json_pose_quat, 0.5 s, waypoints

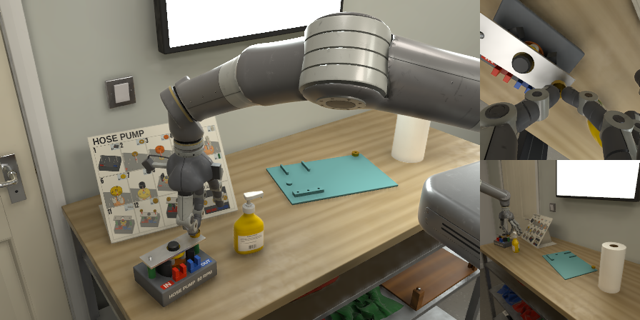R 486 451 952, 0 0 -100, 77 -64 0, 1, tips 0 -13 176, 30 97 175, 0 12 178, -30 99 174. Base. Camera -308 716 1535, 80 -38 -46, -44 -90 -1
{"arm": {"position": [0.486, 0.451, 0.952], "rotation": [0.000, 0.904, 0.427, 0.002], "gripper": 0.001, "thumb": [0.000, -0.013, 0.176], "index": [0.030, 0.097, 0.175], "middle": [0.000, 0.012, 0.178], "ring": [-0.030, 0.099, 0.174]}, "base": [0.000, 0.000, 0.000]}

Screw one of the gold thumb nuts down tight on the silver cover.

{"arm": {"position": [0.486, 0.451, 0.954], "rotation": [0.002, 0.711, 0.703, -0.002], "gripper": 0.011, "thumb": [0.000, -0.018, 0.176], "index": [0.030, 0.125, 0.157], "middle": [0.000, 0.016, 0.177], "ring": [-0.030, 0.122, 0.160]}}
